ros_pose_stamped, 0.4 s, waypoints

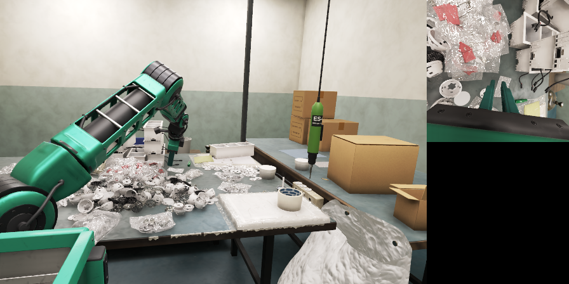R 1054 -376 830, 50 11 -86, 86 -16 48, 18. Camera -236 -325 1197, 96 -20 -20, -20 -98 3
pose: {position: {x: 1.0539, y: -0.3765, z: 0.8302}, orientation: {x: 0.725, y: 0.635, z: 0.234, w: 0.129}}
gripper: {position: 0.0180}

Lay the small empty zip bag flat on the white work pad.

pose: {position: {x: 1.0656, y: -0.3685, z: 0.8057}, orientation: {x: 0.725, y: 0.634, z: 0.234, w: 0.131}}
